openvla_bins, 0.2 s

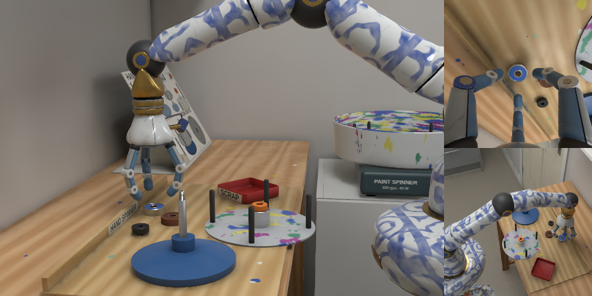R -137 80 1071, 2 98 19, 33 17 -93, 58, tips 0 -37 146, 32 18 146, -32 19 146. Camera 351, -2 -98 -20

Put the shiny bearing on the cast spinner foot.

128 129 130 128 128 128 104 128 128 128 128 128 128 128 128 128
